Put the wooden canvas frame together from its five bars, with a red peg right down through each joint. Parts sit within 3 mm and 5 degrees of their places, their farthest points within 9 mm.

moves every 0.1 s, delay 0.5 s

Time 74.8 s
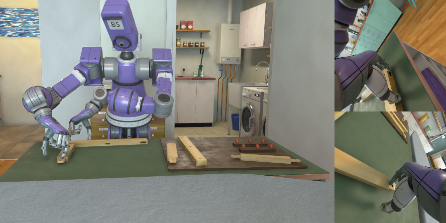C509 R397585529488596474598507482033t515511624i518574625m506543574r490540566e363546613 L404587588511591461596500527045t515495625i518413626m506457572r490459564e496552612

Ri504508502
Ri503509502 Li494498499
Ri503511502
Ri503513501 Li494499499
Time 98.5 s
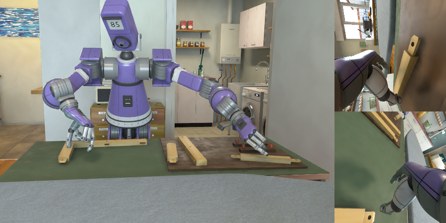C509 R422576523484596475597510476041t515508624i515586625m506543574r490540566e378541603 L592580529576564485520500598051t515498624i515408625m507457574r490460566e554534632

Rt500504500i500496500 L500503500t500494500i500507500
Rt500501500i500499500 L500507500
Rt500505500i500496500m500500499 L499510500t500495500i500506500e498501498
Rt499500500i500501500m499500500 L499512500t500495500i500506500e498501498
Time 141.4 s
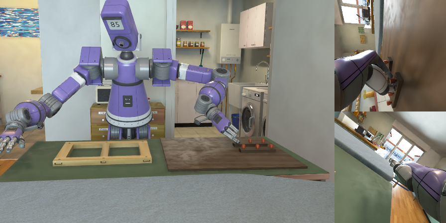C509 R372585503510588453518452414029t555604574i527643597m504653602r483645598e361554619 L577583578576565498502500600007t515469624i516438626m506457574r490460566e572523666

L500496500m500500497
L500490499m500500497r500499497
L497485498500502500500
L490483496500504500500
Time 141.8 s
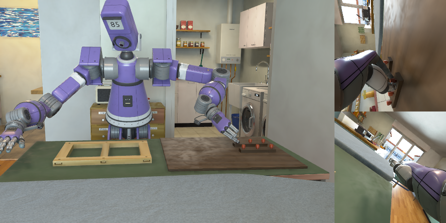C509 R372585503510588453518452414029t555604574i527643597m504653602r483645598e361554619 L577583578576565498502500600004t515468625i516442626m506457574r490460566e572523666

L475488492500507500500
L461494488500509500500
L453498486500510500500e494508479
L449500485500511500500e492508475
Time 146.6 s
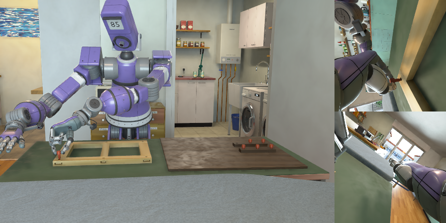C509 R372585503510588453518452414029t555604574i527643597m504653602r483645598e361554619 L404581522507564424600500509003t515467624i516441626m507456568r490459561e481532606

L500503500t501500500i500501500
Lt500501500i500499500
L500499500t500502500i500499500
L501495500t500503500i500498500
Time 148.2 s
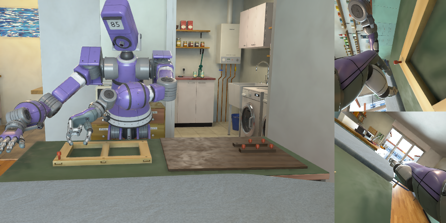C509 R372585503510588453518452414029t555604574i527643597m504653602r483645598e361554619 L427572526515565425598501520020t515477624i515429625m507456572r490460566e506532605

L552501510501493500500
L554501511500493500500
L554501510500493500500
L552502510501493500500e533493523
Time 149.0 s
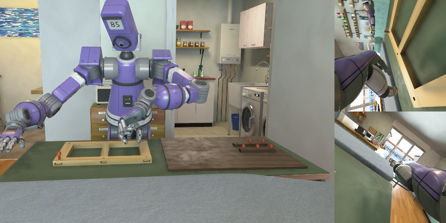C509 R372585503510588453518452414029t555604574i527643597m504653602r483645598e361554619 L475573536530565430591501541020t515477624i515429625m507456574r490460566e543535621

L554501510501493500500
L552501510500493500500e520488528
R501500500 L553502510500493500500
R506500499 L552501510501493500500
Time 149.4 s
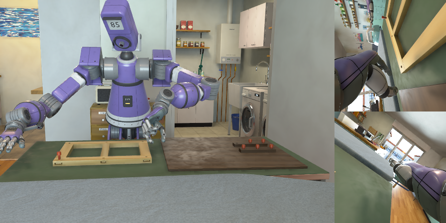C509 R372585503510588453518452414029t555604574i527643597m504653602r483645598e361554619 L495574540537565434587501549020t515477624i515429625m507456574r490460566e553533630

R513500498 L553502510501492500500
R525499496 L553501510500493500500
R536499495 L554501510500493500500
R544499494 L553501510501493500500
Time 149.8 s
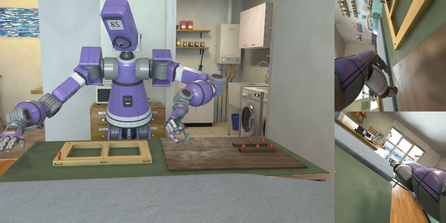C509 R372585503510588453518452414029t555604574i527643597m504653602r483645598e361554619 L521574545544566439581501559020t515477624i515429625m507456574r490460566e565528646

R549499493 L553501510501493500500
R550498493 L550502509500493500500
R549499493 L548503509500493500500
R543504494 L540505508500493500500
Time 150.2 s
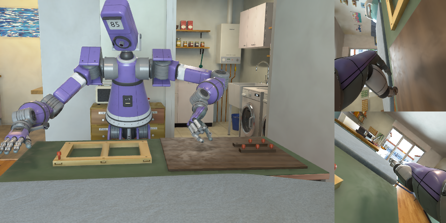C509 R382585501510588453518452414029t555604574i527643597m504653602r483645598e366556618 L545575550550567444574501567020t515477624i515429625m507456574r490460566e570524657

R535510495 L532507507501493500500
R522513497 L523508505501493500500
R508513499 L514508504500494500500
R501508500 L506505502
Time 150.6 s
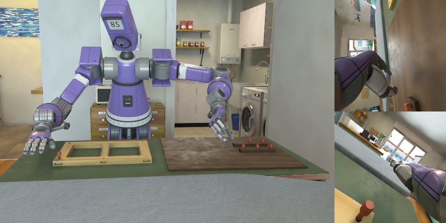C509 R404585498510588453518452414029t555604574i527643597m504653602r483645598e379559614 L568576555555567450566501575020t515477624i515429625m507456574r490460566e572520665

R499503501501500500500
hold
R500500500
Lt500499500i500503500
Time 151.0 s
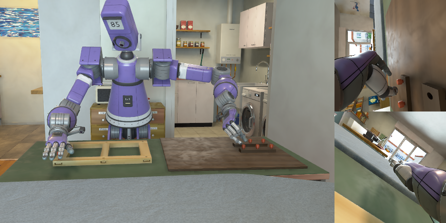C509 R413589497510588453518452414029t555604574i527643597m504653602r483645598e386559612 L578579557559568456560500580020t515477624i515429625m507456574r490460566e573520667

R500505500 L499503499t500496500i500505500
R500509500 L499507499i500505500
R500513500 L499509499i500505500
R500513500499500500500 L499508500t500497500i500505500
R500511500 Li500505500
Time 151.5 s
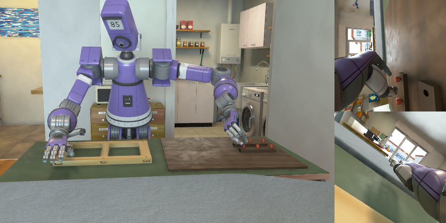C509 R414590497510588454518453414029t555604574i527643597m504653602r483645598e386559612 L579579557560567457558500581020t515477624i515429625m507456574r490460566e573521667

R500510500499500500500 L500501500t500497500i501505500
R500511499498500500500 Lt500497500i501505500
R500515499498500499500 Lt500497500i501505500
R500519499497500499500 Lt500497500i500505500
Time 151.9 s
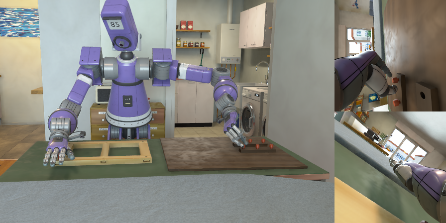C509 R413594497510588454518453414029t555604574i527643597m504653602r483645598e387560612 L579582557560567457558500581014t515474624i515434625m507456574r490460566e572522666

R500522499496500499500 Lt500496500i500502500
R500522500495500498500 Lt500497499i500504498r500500499
R500520500494500498500 L500500499i501505498m500500498r500500497
R500519502 L500496498t500495499i501507498m500500497
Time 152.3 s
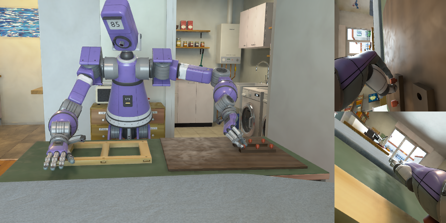C509 R413596497509588453518452414029t555604574i527643597m504653602r483645598e388559612 L578583557560567457558501581007t515471624i516440626m507456574r490460566e572522666

R499520504 L499491497i501506499m500500497r500500497
R500513503497500498500 L496485498501502499500t500495499m500500497r500499498
R500505504498500498500 L489483499501504499500m500500497r500499498
R500491504498500498500 L474487501500507500500
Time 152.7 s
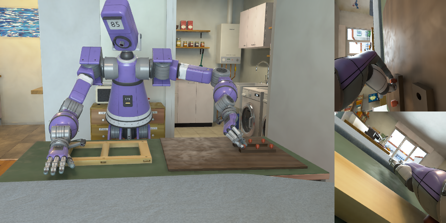C509 R414600496509587452518451415029t555604574i527643597m504653602r483645598e390558611 L578583558560567457558501581005t515469624i516442626m507456574r490460566e572522666

R498478504497500498500 L460494504500509501500
R490472509 L451498507500509501500
R480475516498501499500 L447500507500510500500e500499498
R470485524 L448500506500510500500e499500494
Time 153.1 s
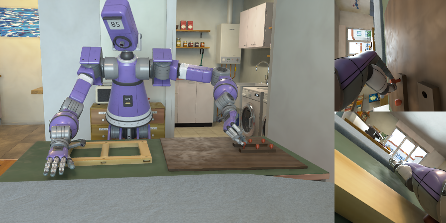C509 R414601496508589455519454413029t555604574i527643597m504653602r483645598e390558611 L577578557560567456560499580004t514469624i516443626m507456570r490459562e573520667

R463493530500501500500 L448500505500510501500
R461496533 L447501507500510501500
R461497533500501500500 L448501507500510500500
R460497534 L447501506500511500500
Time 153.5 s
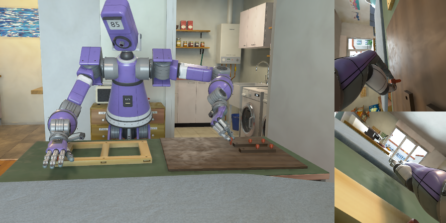C509 R412593498509588454518453414029t555604574i527643597m504653602r483645598e386561614 L562576559554568450568500573004t514469624i516443626m507456568r490459561e573520668

R460497533501501499500 L447501506500511500500
R460497533501502499500 L448500506500511501500
R461497532 L449500506500511501500e492508479
R463497530500501500500 L447501506500511500500e491507476
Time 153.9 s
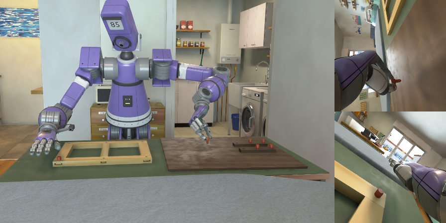C509 R395588512509588453517452414029t555604574i527643597m504653602r483645598e367568629 L536575561544567441580501560004t514469624i516443626m507456568r490459561e572522663

R469498525500501500500 L449500506500510500500e488510475
R477499519 L448500506501511500500
R486499512 L449501506500511500500
R493499505 L449500506500510501500t502495499
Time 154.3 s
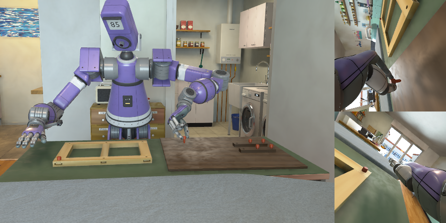C509 R380587525508588453515453413029t555604574i527643597m504653602r483645598e355567640 L515576563535567435587501548004t514469624i516443626m507456568r490459561e570525658

L448500506500510501500
L448500505500511500500
L449501506500511500500e474507471
L450500506500510501500
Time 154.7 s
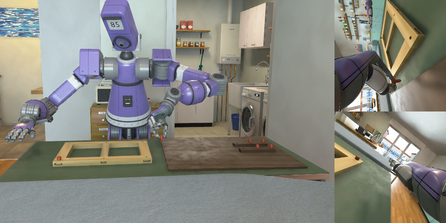C509 R366585537507588453514452413029t555604574i527643597m504653602r483645598e343562653 L489575566523568430595500531004t514469624i516443626m507456568r490459561e563531644

L449500506500510501500
L448500505500511500500
L448500505500511500500
L448500506500511501500
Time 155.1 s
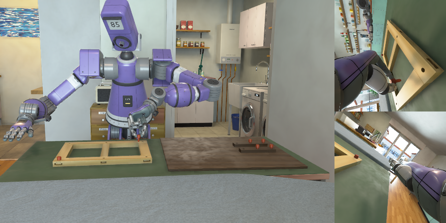C509 R365585538507588453514453413029t555604574i527643597m504653602r483645598e343562654 L468576568512568427598501518005t515469624i516444626m507456568r490459561e555536634

L448500506501510501500e462500478
L449500505500510500500
L450500506500510500500
L452501506500510501500
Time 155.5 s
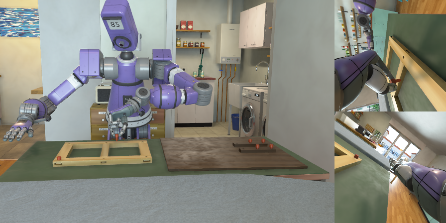C509 R365585538507588453514453413029t555604574i527643597m504653602r483645598e343562654 L445576570501568426600501502005t515469624i516444626m507456568r490459561e541539622

L458502505500511501500
L467504504500511500500
L476506503500511500500
L484506503500510501500
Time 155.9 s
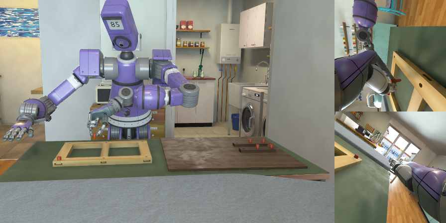C509 R365585538507588453514453413029t555604574i527643597m504653602r483645598e343562654 L422576573489568427599502487005t515469624i516444626m507456568r490459561e525539612

L490505502500507501500
L496503501500504500500
L499501500
hold
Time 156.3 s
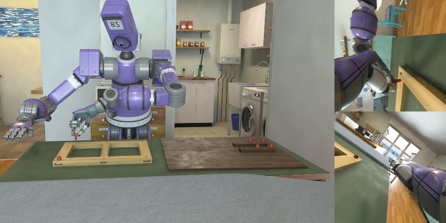C509 R365585538507588453514453413029t555604574i527643597m504653602r483645598e343562654 L403577575478568430596502471005t515469624i516444626m507456568r490459561e510538607

hold
L499501499
L499502497500500499500
L499503498
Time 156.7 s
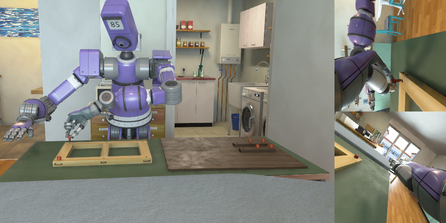C509 R365585538507588453514453413029t555604574i527643597m504653602r483645598e343562654 L398579576470568433592502461005t515469624i516444626m507456568r490459561e507535606

L499503499
L500504499
L500503499
L500502500
hold
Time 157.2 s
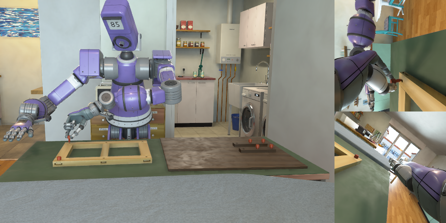C509 R365585538507588453514453413029t555604574i527643597m504653602r483645598e343562654 L397580575470568433592501461005t515469624i516444626m507456568r490459561e506535605

hold
L500502500t501496499i501503499
Lt500499500i500501500
L500502500t500501500i500499500
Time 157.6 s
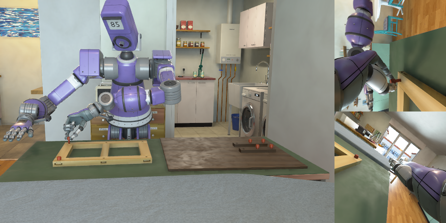C509 R365585538507588453514453413029t555604574i527643597m504653602r483645598e343562654 L397581575470568433592501461005t515469624i516444626m507456568r490459561e506535606

L500501500t501502500i500499500
L500497500t501502500i500498500
L500491500t501503500i500498500
L502482499500498500500t500505500i499493500m500500501r500500501
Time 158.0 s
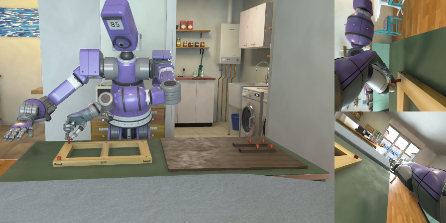C509 R365585538507588453514453413029t555604574i527643597m504653602r483645598e343562654 L397581575470568433592501461005t515469624i516443626m507456568r490459561e506535606

L507477499500496500500t500509500i499488499m500500502r500501503e506487497
L523482500500492500500t500506500m500501503r500501504
L539491500500488500500t500502500m500501503
L549498500500486500500t500499500m499500502r500500502
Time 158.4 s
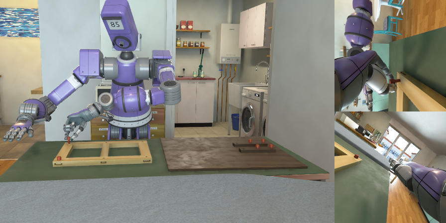C509 R365585538507588453514453413029t555604574i527643597m504653602r483645598e343562654 L397580575470568433592501461008t515471624i516441626m507456568r490459561e506535605

L551500501500486499500t500498500m499500502
L552501502500486499500m500500502
L552502502499485499500m500500502
L552502501499485500500m500499501e536504521
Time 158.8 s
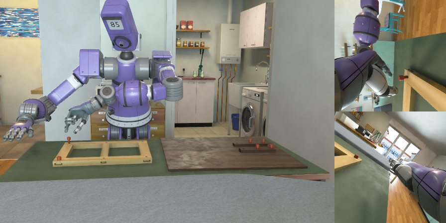C509 R364585538508588453514453413029t555604574i527643597m504653602r483645598e343562654 L405572575477568431595501469021t515479624i515430625m507457571r490460564e514533607

L551501501500485500500
L552501501500485499500
L552501501500484499500
L551501500500484499500
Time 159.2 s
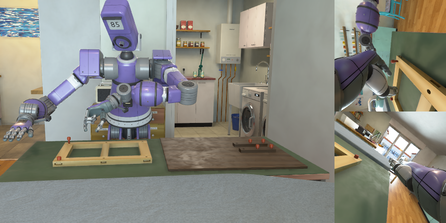C509 R365585538508588453514453413029t555604574i527643597m504653602r483645598e343562654 L425572575490568427599501487019t515477624i515429625m506457573r490460566e527537612

L550502500500485499500
L551502500500484499500e526493527
L552501500500484499500e524490528
L552501499500484500500e523490529
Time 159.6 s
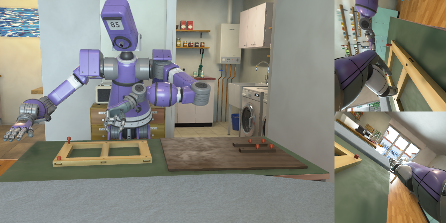C509 R365585538508588453514453413029t555604574i527643597m504653602r483645598e343562654 L451573576509567427599500513020t515477624i515429625m506456574r490460566e546538626

L551501498500484500500e520490528
L551501498499484499500e517490526
L552501499499483499500e517488527
L552501501500484499500
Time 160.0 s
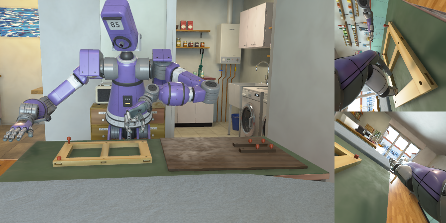C509 R365585538508588453514453413029t555604574i527643597m504653602r483645598e343562654 L472573576525567430594500533020t515477624i515429625m506456574r490460566e555537635

L551501502500484499500
L552502502500484500500
R501500500 L552501502500484500500
R505500502500499500500 L553501501500484499500
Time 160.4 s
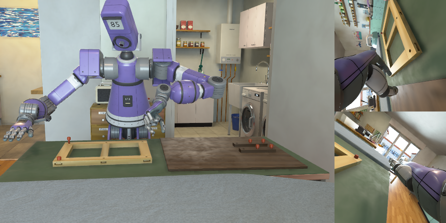C509 R365585538508588453514453413029t555604574i527643597m504653602r483645598e343562654 L498574576543567439582500558020t515477624i515429625m506456574r490460566e566531651

R512500504500497500500 L552501500500484499500
R523500508500494500500 L551501500500485499500
R534500511500492500500 L553501500500485499500
R542500514500490500500 L554501500499485500500
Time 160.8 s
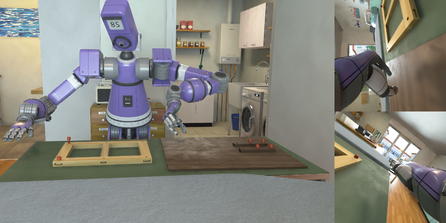C509 R365585538507588453514453413029t555604574i527643597m504653602r483645598e343562654 L521574577556567451566500575020t515477624i515429625m506456574r490460566e571525662

R545499515500489500500 L553501499499485500500
R547499516500488500500 L553501499500485499500
R546499515500488500500 L551501500500486499500
R548499515501487500500 L550502500500486500500
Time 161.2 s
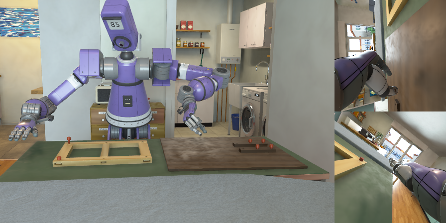C509 R370585540510588453518452414029t555604574i527643597m504653602r483645598e343562654 L542575578566566464549499587020t515477624i515429625m506456574r490460566e573521668

R546500515501488500500 L546503499500486500500
R541505514500489500500 L539505499500485499500
R534510511500491499500 L530508499500486499500
R520513506500495499500 L518508499499489499500
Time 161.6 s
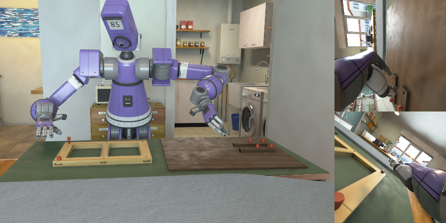C509 R389585546517588455531452418029t555604574i527643597m504653602r483645598e345564655 L565575579572566479528499596020t515477624i515429625m506456574r490460566e574518673

R507512502 L510506499499492499500e498504489
R501508501 L504503500500495500500
hold
hold
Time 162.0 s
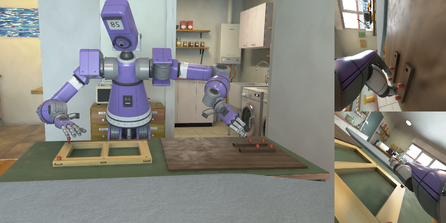C509 R411586554524588460547453425029t555604574i527643597m504653602r483645598e349568652 L587577579576565498503499600020t515477624i515429625m506456574r490460566e573519671

R500500500
R500501500 L500501499t500497500i500502500
R500506500 L500504499t500495500i500504500
R500511501 L500507500t500495500
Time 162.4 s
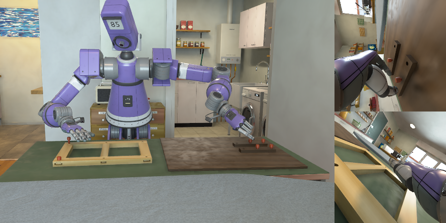C509 R415590555526588460549453427029t555604574i527643597m504653602r483645598e350569653 L591579579576565505493500600020t515477624i515429625m506456574r490460566e573520669

R500513501 L500509500t500495500i500504500
R500513500 L500509499t500496500i500504500
R500512499499500499500 Lt500496500i500504500
R500511499498500499500 L500502500t500496500i500504500
R500515500498500499500 Lt500496500i500504500
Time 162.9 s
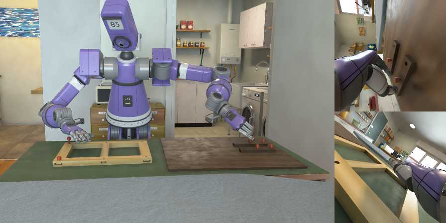C509 R415592555526588460549453427029t555604574i527643597m504653602r483645598e350569653 L591580579576565506493500600015t515474624i515431625m506456574r490460566e573521669

R501518499497500497500 Lt499496500i500504500
R501518499496499496500 Lt499496500i500505500
R501516499496499496500 Lt500499500i500501500
R501517500 Lt501496498i501504498m500500499r500500499
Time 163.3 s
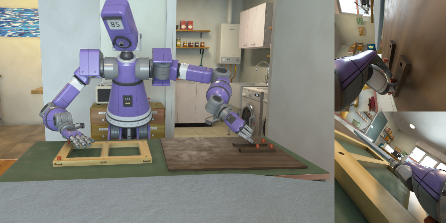C509 R415596555526588460548452427029t555604574i527643597m504653602r483645598e351570654 L591583579576565505493500600008t515469624i516435625m506456574r490460566e572522668

R501515500497499496500 L499499498m500500497r500500497
R502510501498499496500 L499495498t501494499i501505499
R502504502500498497500 L498490498500501500500m500500497r500500497
R503491502499498497500 L495485498500503500500m500500497r500499498
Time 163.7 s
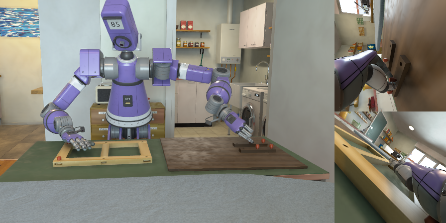C509 R415599554526587458548450428029t555604574i527643597m504653602r483645598e352571655 L592583579576565505493500600003t515466625i515439626m506456574r490460566e573522668

R501478500499500497500 L490482497500506500500
R498471491499503498500 L476488492500509500500
R496474480499507499500 L461495487500511500500
R494481467499512499500 L453499484500513500500
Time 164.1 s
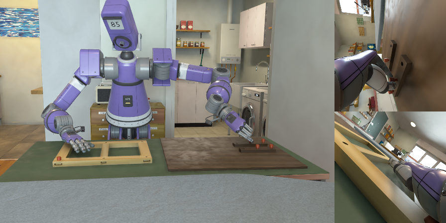C509 R414600554524589461549454426029t555604574i527643597m504653602r483645598e352571654 L591581579576565505494500600002t515465625i516439626m506456571r490460562e573521668

R492489460500515499500 L452500484500513500500
R492492461500516500500 L450500484500514500500e495508482
R493494466500514501500 L449501484500514500500e494508480
R495495475499510500500 L450500483499514500500e494509481
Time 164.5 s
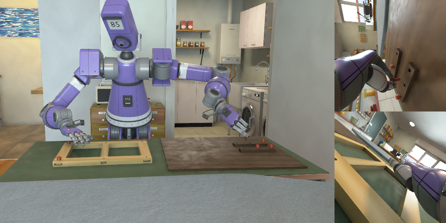C509 R414590550523588459545453424029t555604574i527643597m504653602r483645598e353571651 L581576575576565495506500600002t515465625i516439626m506456569r490459561e573521668

R497497485499506500500 L451500484499514500500e492510479
R498499494 L449500484500515500500
L451500484500514500500
R500500500 L451500484500514500500
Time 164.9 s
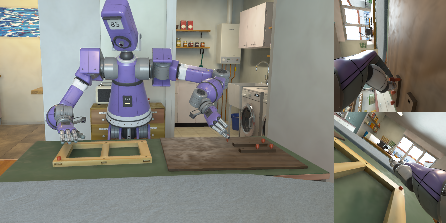C509 R411587536516588456529453416029t555604574i527643597m504653602r483645598e363574643 L562576568574565482524500597002t515465625i516439626m506456569r490459561e572523663

L452501484500514500500
L451500483500515500500e485507476
L452500483500515500500e484505476
L451500484500515500500e483506476
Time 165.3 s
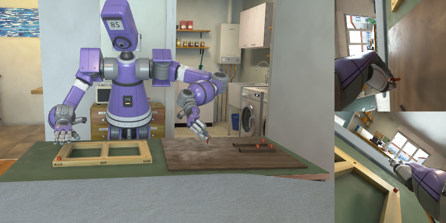C509 R409585530512588454522453415029t555604574i527643597m504653602r483645598e369575638 L537576560567565464547500588002t515465625i516439626m506456569r490459561e567529651

L451501484500515500500e482506476
L450500483499515500500e480505475
L452500484499514500500e479504476
L451500484500514501500e477503476
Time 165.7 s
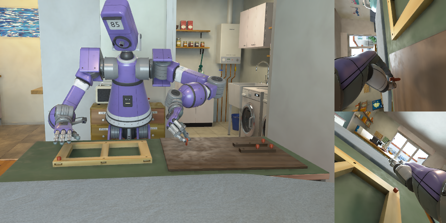C509 R409585530512588454522452415029t555604574i527643597m504653602r483645598e369575638 L518575552560564452563500578002t515465625i516439626m506456569r490459561e562532643

L452500483500514501500e476501477
L452500483500514500500e474499477
L451500483500515500500
L452500483500514500500
